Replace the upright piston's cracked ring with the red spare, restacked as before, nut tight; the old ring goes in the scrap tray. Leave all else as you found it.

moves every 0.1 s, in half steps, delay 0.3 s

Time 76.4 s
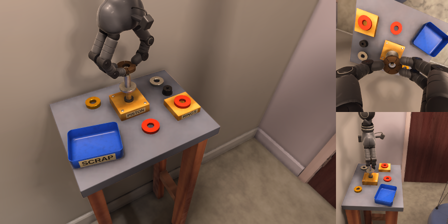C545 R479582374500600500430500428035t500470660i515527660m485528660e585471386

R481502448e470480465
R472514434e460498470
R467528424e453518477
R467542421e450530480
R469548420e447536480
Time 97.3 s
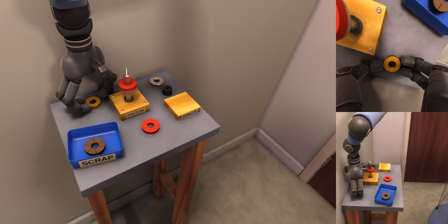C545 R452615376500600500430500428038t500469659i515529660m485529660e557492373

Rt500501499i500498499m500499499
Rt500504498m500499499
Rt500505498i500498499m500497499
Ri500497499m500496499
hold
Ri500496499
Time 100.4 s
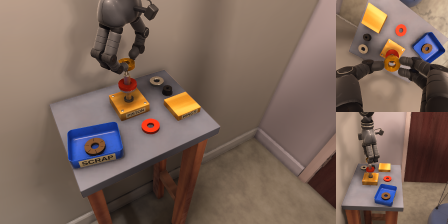C545 R479580374500600500448500415032t500471659i515526660m485526660e584463381

R500528497
R501530496
R503530497e493520507
R501522499e493516504
R500510497e497510503
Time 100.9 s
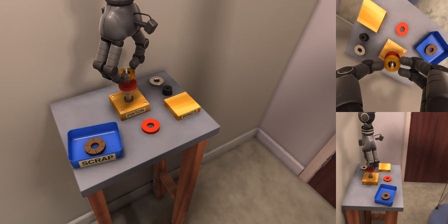C545 R479588374500600500448500415032t500471659i515526660m485526660e583468383

Re497510503
hold
hold
Rt500503499i500498499m500497499
R501498499t500499500i500499500m500499500
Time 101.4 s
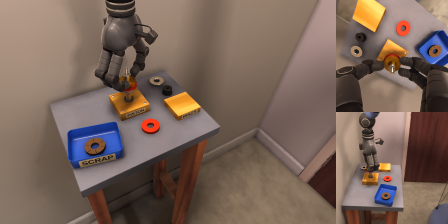C545 R479593374500600500448500415033t500471659i515526660m485526660e582470384

Rt500498500i500502500m500502500
R500496497t500497500i500503500m500503500
R501482496t500496500i500505500m500505500
R501466496t500494500i500507500m500507500
R500452497i500506500e507476490
R500444497t500497500e507472487
R501450496500496500500e505476489
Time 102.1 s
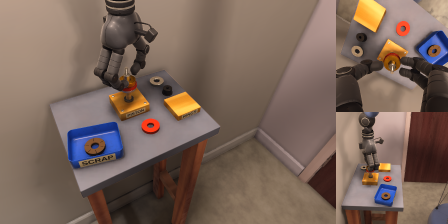C545 R479591374500600500448500415039t500468659i515530660m485530660e582470384

R504462493500492500500
R511484483500492500500
R521508473500492500500
R530528463500490500500
R534542455500490500500
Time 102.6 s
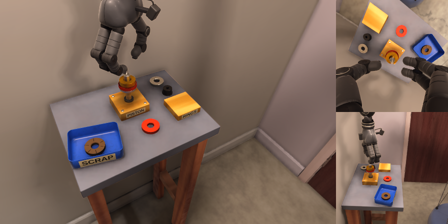C545 R480579373500600500451500413048t500464658i515534660m485534660e585462381

R539556451500490500500e505524518
R540566450500492500500e502528518
R536570454499492499500e498536520
R532568461499490499500e493540519
R521558473500490500500e492534514
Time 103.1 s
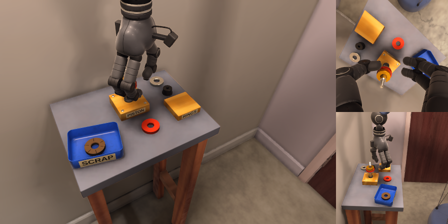C545 R489591363499600501459500409048t500464658i515535660m485534660e589465385

R514546483500492500500e492526509
R507524490e494520506
R501506496500498500500e499512504
Re500504503
R500496497
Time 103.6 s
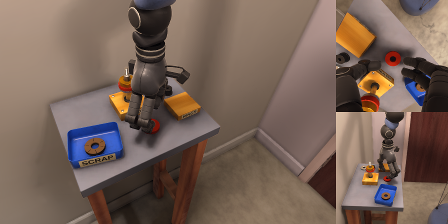C545 R495608355500600500466500406048t500464658i515535660m485534660e587473388

hold
hold
R500516497
R498536496
R498538496
R500528497
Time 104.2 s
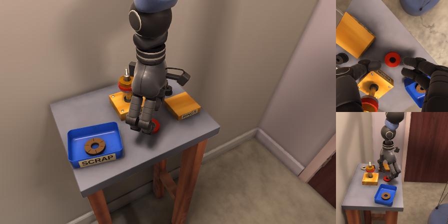C545 R495608355500600500467500406048t500464658i515535660m485534660e587473388

R501512499
hold
hold
Rt500504500i500496500m500496500
R500498497t500505500i500495500
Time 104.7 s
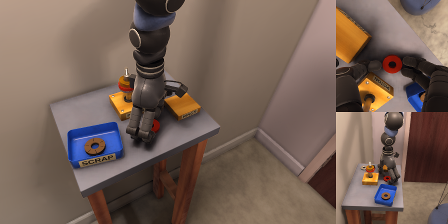C545 R495616355500600500467500406048t500464658i515535660m485534660e584479390

Ri500495500m500495500
Rt500506500i500495500m500495500
Rt500505500i500495500m500495500
Rt500499500i500499500m500499500
Rt500506497i500495497m500494497
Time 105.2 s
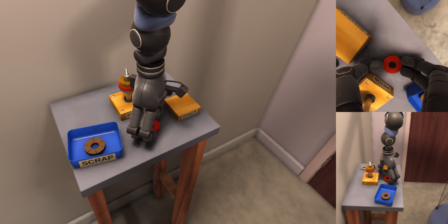C545 R495616355500600500467500406040t500468659i515530660m485531660e584479390

Rt500512494i500490495m500490495
Rt500518492i500486494m500486494
hold
Rt500518491i500486494m500485494
hold
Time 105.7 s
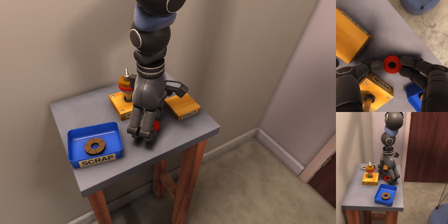C545 R495616355500600501467500406037t500469659i515528660m485529660e584479390

hold
R500484497
R499466499e507482496
R496446502e513468493
R493430504500502500500e515464493
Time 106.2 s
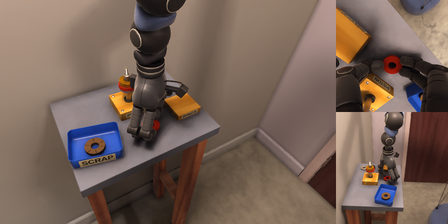C545 R495616355500600501467500406036t500469659i515527660m485528660e584479390

R486416514499506499500e515462490
R476406525500510500500e512460484
R471404533500512500500e507462481
R467412537500510500500e498466479
R461422543501510499500
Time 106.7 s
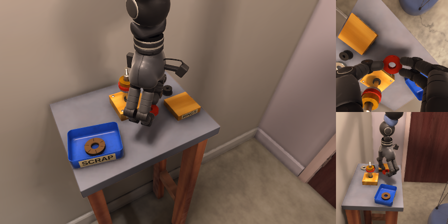C545 R493601357500600500465500406036t500469660i515527660m485528660e588470387

R460436545501512499500
R464460538500512500500
R471482530500510500500
R482508522503510500500
R490524510503510500500
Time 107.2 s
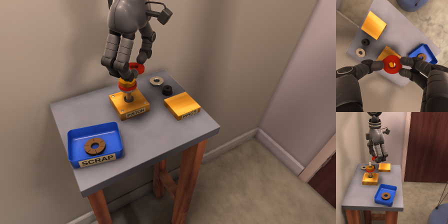C545 R484578369500600500455500411036t500469660i515527660m485528660e588460382

R496518502
hold
Rt500518489i500487495m500487495
hold
R500498497
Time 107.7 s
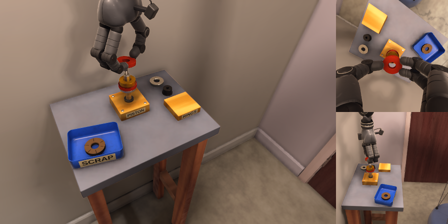C545 R479580375500600500447500415036t500469660i515527660m485528660e584463381

hold
R500506497e496504499
R501518496
R503524497
R501528499
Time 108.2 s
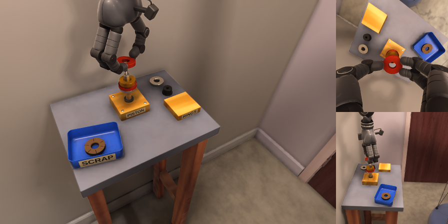C545 R479580374500600500448500415036t500470659i515527660m485528660e585463381

R500530497
R500528497
R500526497
R501524496
R501520496
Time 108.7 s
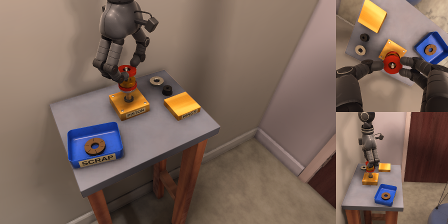C545 R479587374500600500447500415036t500470659i515527660m485528660e583467383

hold
hold
R501502499t500513494i500490497m500490497
R501498499t500505498i500497499m500496499
Rt500499500i500501500m500501500
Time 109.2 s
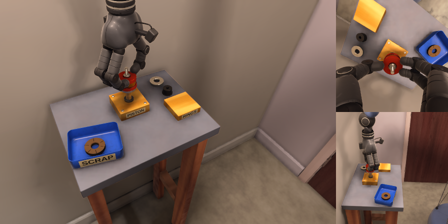C545 R479592374500600500448500415035t500470658i515527660m485528660e582470384

Rt500498500i500502500m500502500
Rt500496500i500503500m500503500
R501496496t500495500i500504500m500504500
R501484496t500495501i500506500m500505501e498494496
R500468497e501486493
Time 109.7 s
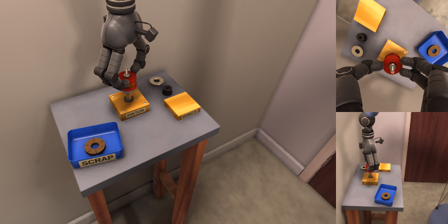C545 R479592374500600500448500415037t500469658i515529660m485530660e583470384

R500454497t500499501i500502500m500502500e505478491
R501448499e507476490
R503454500500504500500e505482491
R503464506500506500500
R512480517500506500500
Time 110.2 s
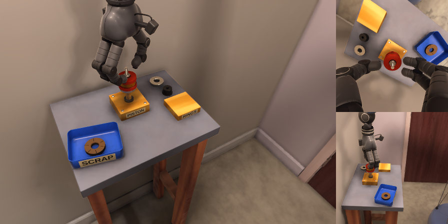C545 R479586374500600500448500415049t500463659i515535660m485535660e584466383

R522494532500508500500
R532508547500508500500
R538520559500508500500
R542534563500508500500e529524530
R541544564501510499500e526528531
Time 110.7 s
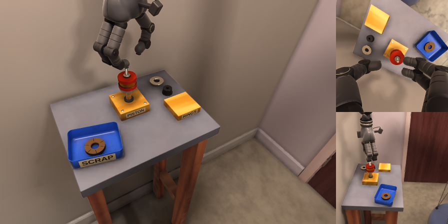C545 R482579379500600500443500418048t500464659i515535660m485535660e588463383

R538552559501508499500e522536532
R535560553500508500500e519542532
R528566540501508501500
R520566528503508500500
R513558515500508500500
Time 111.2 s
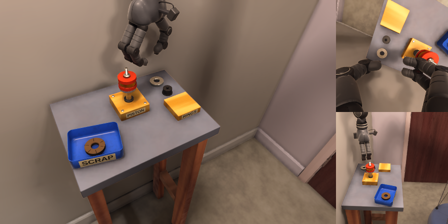C545 R493590397500600500437500423048t500464659i515535660m485535660e597469392

R506544506500508500500e499546518
R503524500e499534513
hold
hold
hold
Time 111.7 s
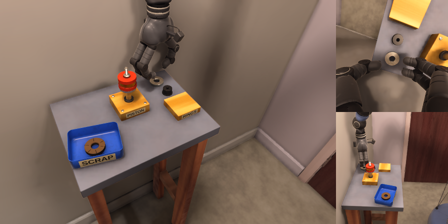C545 R498607405500600499431500428048t500464659i515535660m485535660e600481399

hold
R499516499
R498532496
R498534496
R500522497
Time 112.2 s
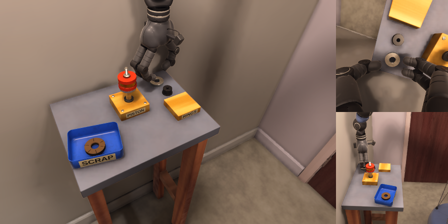C545 R498608405500600500430500428048t500464659i515535660m485535660e600482399

R500510497
hold
hold
Rt500504500i500496500m500496500
Rt500505500i500495500m500495500
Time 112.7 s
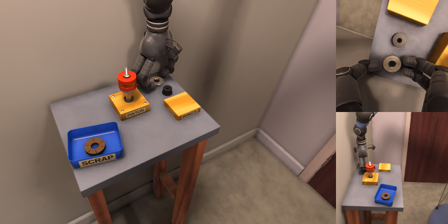C545 R498615405500600500430500428048t500464659i515535660m485535660e598487400

Ri500495500m500495500
Rt500506500i500495500m500495500
Rt500505500i500495500m500495500
Ri500495500m500495500
Rt500499499i500499500m500499500
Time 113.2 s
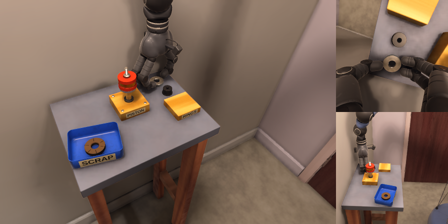C545 R498615405500600500430500428039t500468659i515530660m485530660e598487400

Rt500501498i500498499m500498499
Rt500503497i500497498m500497498
Rt500505498i500497498
hold
Rt500506498i500496499m500496499
hold
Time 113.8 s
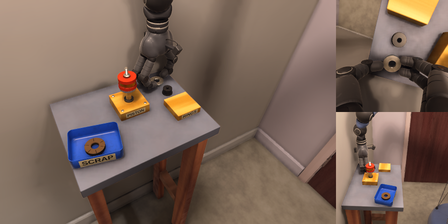C545 R498615405500600500430500428036t500470659i515528660m485528660e598487400

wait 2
R500484497
R500470497
R498452493e500476492
R494438486500502500500e498468487
R487424476501504501500e495466485
R481418468500508500500e488466480
R475418457500510500500e480466475
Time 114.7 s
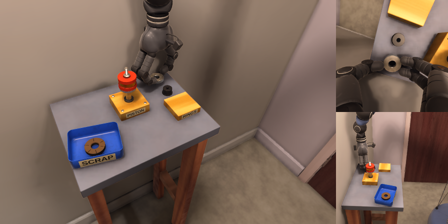C545 R498610404500600500430500428035t500470659i515528661m485528660e599483399

R471422450501510499500e474468472
R466426443500508497500e468470470
R462432439499508499500e464474468
R460444434500510500500e464480468
R463458437500510500500e461488471
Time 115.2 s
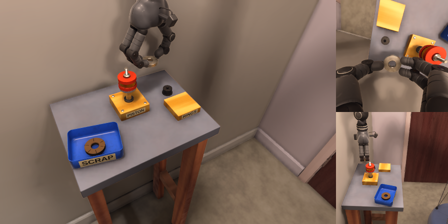C545 R492589395499600501425500434035t500470659i515528661m485528660e597472394

R466476446500510500500e464496477
R474494455500510500500
R482512469500508500500
R490522482500508500500
R497516492
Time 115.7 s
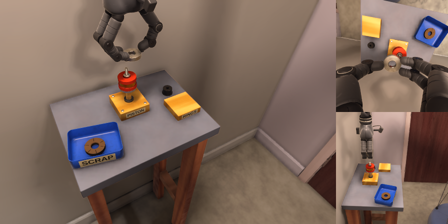C545 R481576379500600501419500441035t500470659i515528661m485528660e588466385

R501504496
hold
hold
hold
hold
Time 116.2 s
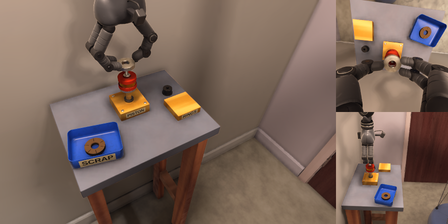C545 R479580374500600500416500445035t500470659i515528661m485528660e585469385

R500510497
R500522497
R500528497
R500526497
R501524496
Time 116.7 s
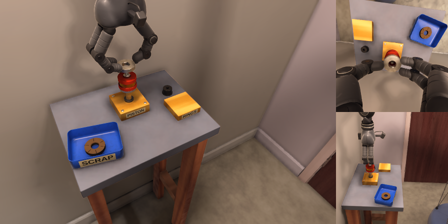C545 R479582374500600500416500445035t500470659i515528661m485528660e585469385

R500518497t500505499i500495498m500495498
R500508497
hold
hold
R501502496t500502499i500497499m500498499
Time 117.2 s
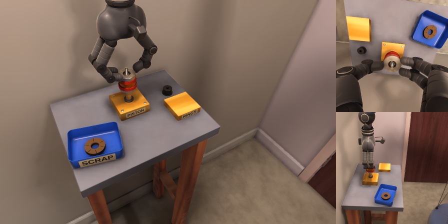C545 R479588374500600500416500445035t500470659i515528660m485528660e584474387

R501498496t500501500i500500501m500500501
Rt500498500i500502500m500502500
R500494497t500497500i500503500m500503500
R500482497t500495500i500505500m500505500e498492496
R500468497t500495500i500506500m500506500e501484493
R503454497t500497500i500504500e505480491
R506452500500502500500e507476490
R513462507500504500500e514470491
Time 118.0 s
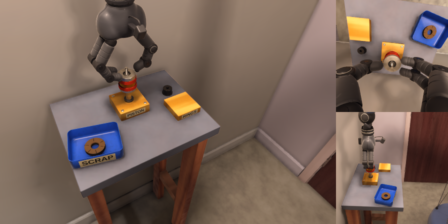C545 R479587374500600500416500445041t500467659i515531660m485530660e584473386

R526476516500508500500e523470497
R544498526500510500500e536488515
R557516533500510500500t500504500i500496500m500496500e546506530
R564534537500508500500m500495500
R566546538500508500500t500504500
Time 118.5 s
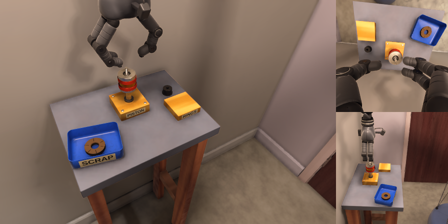C545 R482577376500600500415500448048t500464659i515534661m485535661e588464384

R562560537499510499500m500499500
R556568534499510499500t500504499i500498499m500498499e536542537
R543572525501510499500t500500499i500499500m500499500e525540529
R533572515503510500500t500501499i500498499m500498499e513546527
R520562508500508500500t500500501i500499500m500499500e505544521
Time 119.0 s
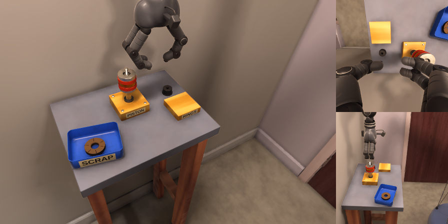C545 R499588387500600500410500456040t500468659i515531661m485530660e603470395

R510548504500508500500t500500501e499536516
R503526500
hold
hold
hold
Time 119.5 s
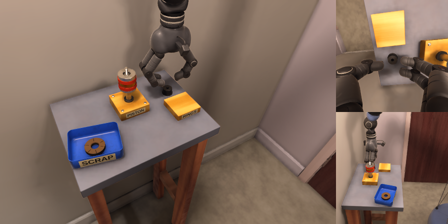C545 R507607392500600500407500464037t500470659i515529660m485529660e607480401

hold
hold
R500516497
R498534496
R497536497
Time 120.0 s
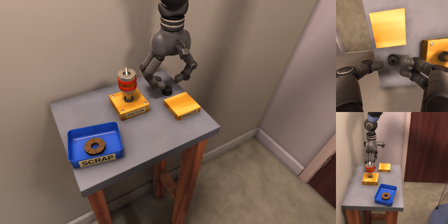C545 R507608392500600500407500465037t500469659i515529660m485529660e607480401

R498526496
R501512496
hold
R500496497
R500498497t500504500i500496500m500496500
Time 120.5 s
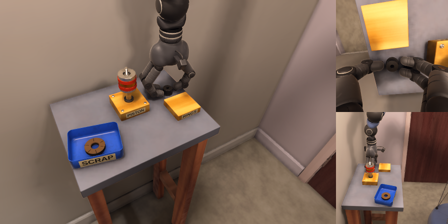C545 R506616392500600500407500465037t500469659i515529660m485529660e605485403

Rt500505500i500495500m500495500
Ri500495500m500495500
Rt500503500i500495500m500495500
Rt500502500i500495500m500495500
Rt500503500i500495500m500495500
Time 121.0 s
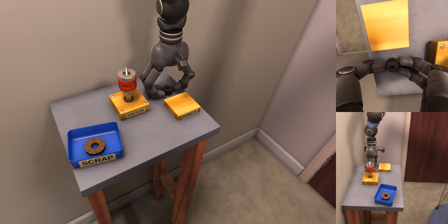C545 R507616392500600500407500465030t500473659i515526660m485525660e605485403

Rt500503500i500495500m500495500
Rt500501500i500495500m500495500
Rt500500499i500499500m500499500
Rt500503497i500498498m500498498
Rt500507496i500497497m500496497
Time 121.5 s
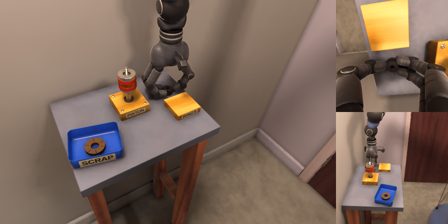C545 R507616392500600500407500465021t500476659i515519660m485519660e605485403

Rt500508496i500496497m500495497
Ri500494498m500494498
Rt500507498
hold
hold
hold
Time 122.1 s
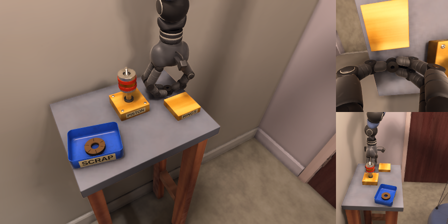C545 R507616392500600500407500465019t500477657i515519660m485519660e605485403

R500492497
R500484497500496500500
R497476497500468500500e496478490
R496470496500438500500e491464483
R494466492500418500500m500493496e490460479
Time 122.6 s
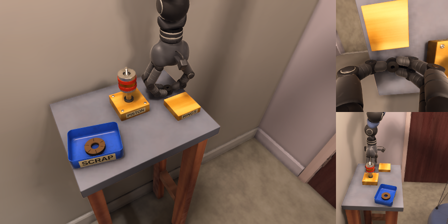C545 R507615392500600500407500464019t500478658i515519660m485519660e605485403

R490464490500406500500e487458476
R486462489500402500500e481456471
R481458488500402500500e478454468
R477456484500402500500e475454465
R476456482500402500500e472454462
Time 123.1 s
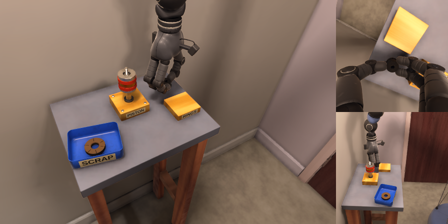C545 R505607391500600500451500413019t500478658i515519660m485519660e604475398

R474456481500402500500e471454458
R473454479500400500500e469454454
R471456478500398500500e468454450
R470458477500398500500e466456448
R468458478499396501500e466456446
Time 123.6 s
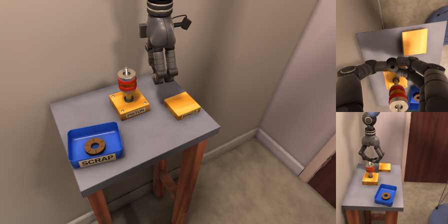C545 R498596387500600500543500410019t500478658i515519660m485519660e598460387

R468458478499396501500t500505498i500493496
R470460477500398500500
R470464477500396500500
R470468479500396500500e465468439
R474474481499398501500e469476448
